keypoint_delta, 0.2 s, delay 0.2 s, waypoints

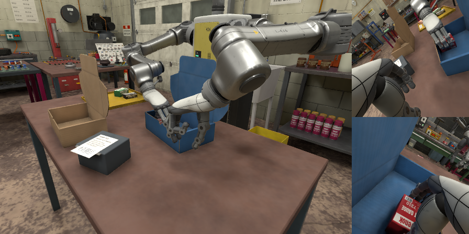R -42 343 767, 15 99 3, 57 -7 -82, 73, tips 11 6 134, 25 95 135, 7 95 135, -11 96 131. L 29 252 459, -7 100 5, 84 9 -53, 40, tips 14 -23 134, 26 -78 135, 6 -79 135, -11 -43 71. Base. Camera 383, 0 38 93, 100 -1 0

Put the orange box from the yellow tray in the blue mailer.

R500436500499501505503500497t500500500i500500500m500500500r500500500 L500500499496500503504501499t500501500i500501500m500501500r500500500 B501499500
